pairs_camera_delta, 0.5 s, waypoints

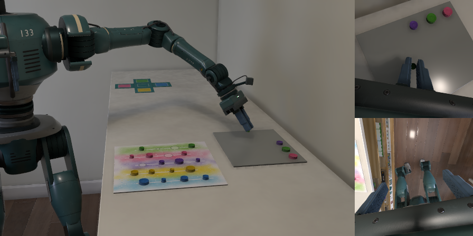R -445 -69 907, 0 94 33, -90 15 -42, 110. L 242 29 1312, 51 86 0, -49 30 -82, 12. Base. Camera 510, 0 -95 -33

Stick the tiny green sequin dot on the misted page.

R: position x=+0 y=+0 z=+0 | L: position x=-206 y=+13 z=-29 rotation rx=+0.7 ry=+31.7 rz=+11.3 grip=-4
